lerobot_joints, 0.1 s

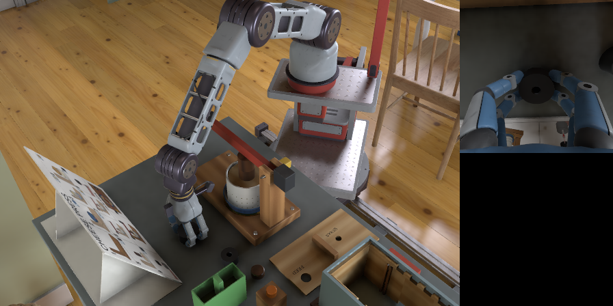R joints 16 57 73 0 50 -71, 949 -194 20, 0 0 -100, 58 82 0, 39, tips 19 -28 146, 18 28 146, -18 28 146, -18 -28 146. Torso joints 404. Base. Camera 1705 223 1087, -69 -26 -68, -30 95 -5
{"j1.pos": 16.3, "j2.pos": 57.0, "j3.pos": 72.9, "j4.pos": 0.1, "j5.pos": 50.0, "j6.pos": -71.1, "grip.pos": 31, "thumb_x.pos": 18.5, "thumb_y.pos": -27.5, "thumb_z.pos": 146.1, "index_x.pos": 18.4, "index_y.pos": 27.8, "index_z.pos": 146.2, "middle_x.pos": -18.4, "middle_y.pos": 27.7, "middle_z.pos": 146.2, "ring_x.pos": -18.4, "ring_y.pos": -27.6, "ring_z.pos": 146.3, "t1.pos": 404.2, "forward.pos": 0.0, "left.pos": 0.0, "turn_left.pos": 0.0}

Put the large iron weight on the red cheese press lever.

{"j1.pos": 16.3, "j2.pos": 56.9, "j3.pos": 72.9, "j4.pos": 0.1, "j5.pos": 50.0, "j6.pos": -71.1, "grip.pos": 17, "thumb_x.pos": 18.6, "thumb_y.pos": 2.4, "thumb_z.pos": 133.1, "index_x.pos": 18.4, "index_y.pos": -13.2, "index_z.pos": 126.2, "middle_x.pos": -18.4, "middle_y.pos": -14.3, "middle_z.pos": 125.3, "ring_x.pos": -18.4, "ring_y.pos": 14.3, "ring_z.pos": 125.3, "t1.pos": 404.2, "forward.pos": 0.0, "left.pos": 0.1, "turn_left.pos": 0.0}
